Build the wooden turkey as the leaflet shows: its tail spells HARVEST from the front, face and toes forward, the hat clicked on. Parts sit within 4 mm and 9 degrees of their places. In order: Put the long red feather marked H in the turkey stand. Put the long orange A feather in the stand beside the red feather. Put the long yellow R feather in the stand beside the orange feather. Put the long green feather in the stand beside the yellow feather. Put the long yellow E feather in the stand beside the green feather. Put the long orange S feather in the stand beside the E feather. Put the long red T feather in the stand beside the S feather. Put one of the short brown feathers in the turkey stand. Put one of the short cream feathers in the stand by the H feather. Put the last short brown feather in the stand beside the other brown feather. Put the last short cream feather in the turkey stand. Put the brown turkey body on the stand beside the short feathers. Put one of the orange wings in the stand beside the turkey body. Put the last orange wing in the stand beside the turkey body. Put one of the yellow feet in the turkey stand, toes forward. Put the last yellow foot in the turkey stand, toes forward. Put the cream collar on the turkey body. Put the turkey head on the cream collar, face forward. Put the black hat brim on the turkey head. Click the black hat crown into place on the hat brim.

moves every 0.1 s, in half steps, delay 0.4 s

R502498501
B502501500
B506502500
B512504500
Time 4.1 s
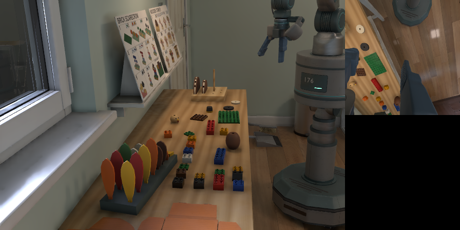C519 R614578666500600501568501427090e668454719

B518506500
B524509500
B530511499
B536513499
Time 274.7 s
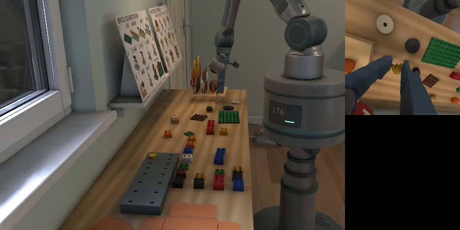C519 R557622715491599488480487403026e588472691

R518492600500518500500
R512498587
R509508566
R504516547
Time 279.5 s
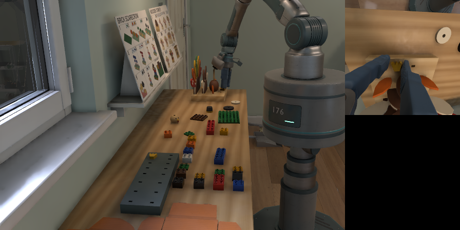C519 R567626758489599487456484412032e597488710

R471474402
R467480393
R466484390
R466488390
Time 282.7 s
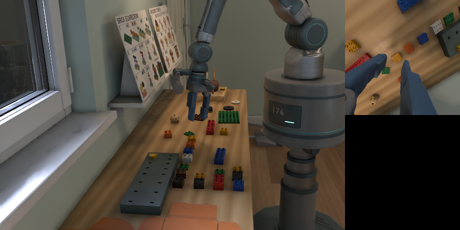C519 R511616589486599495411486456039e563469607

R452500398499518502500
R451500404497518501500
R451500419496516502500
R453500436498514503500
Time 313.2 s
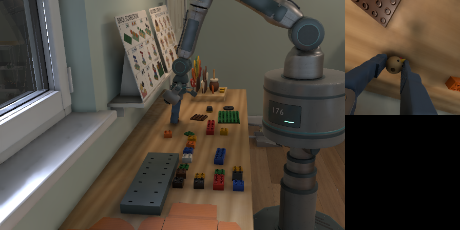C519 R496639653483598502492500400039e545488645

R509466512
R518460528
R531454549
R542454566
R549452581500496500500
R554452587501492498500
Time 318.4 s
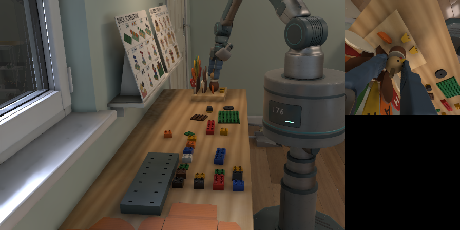C519 R555614753485599493546500411038e594479701

hold
R501498498
hold
hold
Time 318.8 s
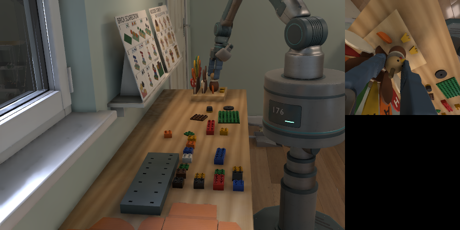C519 R554614753485599492546500411049e593479701

R504490498
R506482494
R508470495
R507458500
R509446501
R511440497499500497500
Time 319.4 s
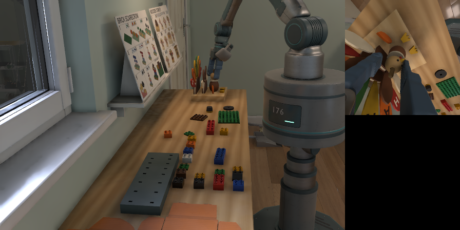C519 R555612753485599492546500411049e594478701

R516440486
R517444473499498494500
R518462452499498494500
R517484433500500493517
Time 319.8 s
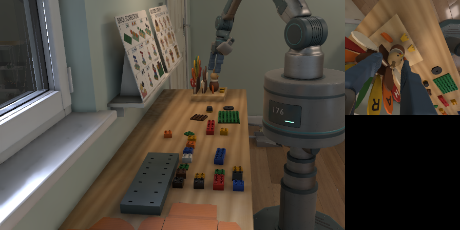C519 R557602753485599493546500411049e597472696

R517512414500500493500
R516530404498500492500
R515546399498500492500
R514552401499498490500
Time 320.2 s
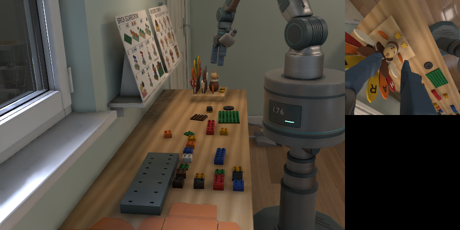C519 R560595744489599492547498412049e599465688

R514558401499498490500
R513560402498500492500
R513562407498500492500
R512562411500500493500
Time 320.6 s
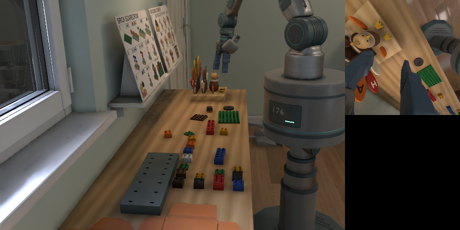C519 R563604724495600492547495412066e596462683

R512562423500498493500
R511556436499500494500
R509550454498500496500
R507540469499500497500
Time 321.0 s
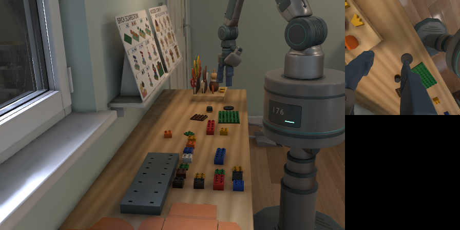C519 R566617705501600492547492412066e588465682

R504530482
R502518489
R502508497
hold
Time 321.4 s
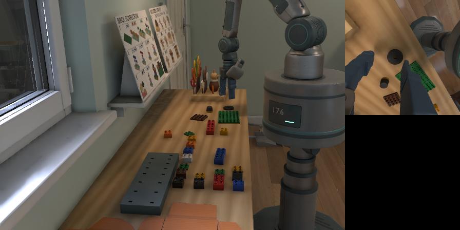C519 R567628694505599491547490412066e580472683

hold
R503498499
hold
R503504499
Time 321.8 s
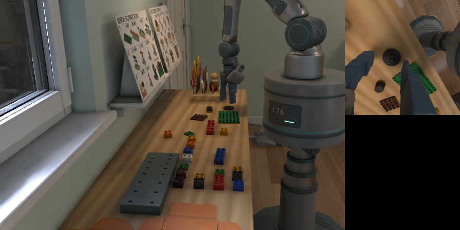C519 R567631693505599491547490412066e578474684

R503510499
R503520499
R502528497
R500530500
R501526503
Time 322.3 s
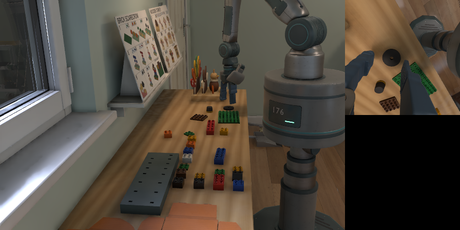C519 R567632693505599491547490412066e577475685

R500516504
R501508503
R499502502
hold
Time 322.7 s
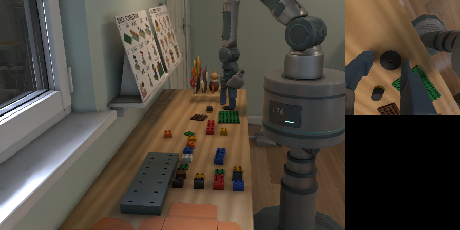C519 R567638693505599491547490412066e574480689

hold
hold
hold
R503498499
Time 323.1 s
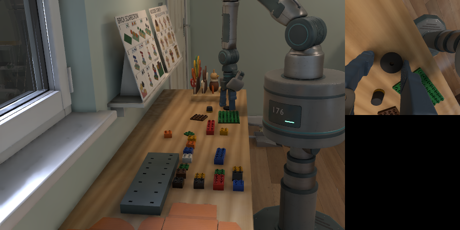C519 R567640694505599491547490412066e574481689

R504498500
hold
hold
hold
R501498498500500500481
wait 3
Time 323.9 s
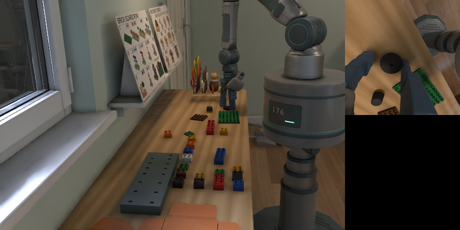C519 R567640694505599491547490412066e574481690

hold
R503498499500500500495
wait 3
R500490500
R500476500
